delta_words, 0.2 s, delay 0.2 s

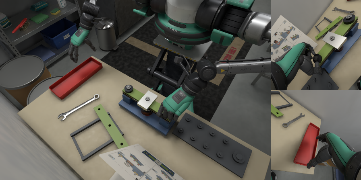R -276 586 669, 1 100 -1, -74 1 -67, 96, tips 15 -12 123, 21 106 124, 4 106 125, -13 107 122, -28 104 102. L 115 589 323, 2 100 0, 85 -2 53, 17, tips 17 -24 107, 17 -69 108, 6 -44 73, -10 -40 65, -21 -39 58. Base. Camera 1542, -2 80 60, 100 3 0

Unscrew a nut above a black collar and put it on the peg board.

R right 0 L left 3 up 1 near 1 tipaway 1 cw 40 tipleft 1 close 1t500499500i500500500m500500501r500500501l500500500 B500500500
